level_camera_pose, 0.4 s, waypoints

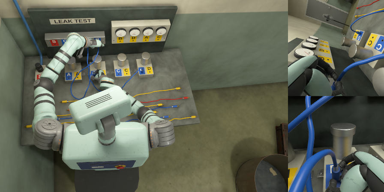R -150 1301 720, -67 73 14, 30 10 95, 0, tips 15 27 90, 17 48 90, 4 29 69. L -118 1134 834, 10 88 45, -97 19 -16, 0, tips 16 -29 90, 16 -44 92, 6 -38 53. Base. Camera 1340, 13 90 41, 99 -14 0
R462825430433573514530510595000t500500500i500500500m500500500 L471784458510588545403519484000t500500500i500500500m500500500 B500500500

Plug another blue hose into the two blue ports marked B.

R462822430427567515525506597001t500498500i500501500m500501500 L470783459510589545403519484000t502479486i505519483
